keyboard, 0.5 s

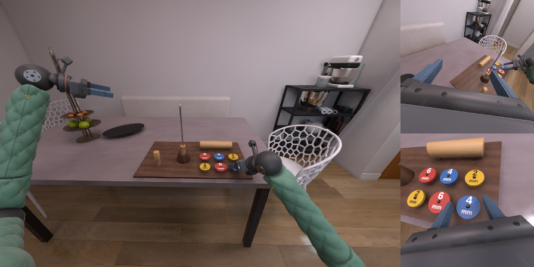R 186 444 521, -26 64 72, 94 0 34, 68. L -412 109 619, 76 31 57, 58 7 -81, 110. Camera 493, 0 46 89, 100 0 0

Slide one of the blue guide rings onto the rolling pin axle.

R> f11 w1 x24
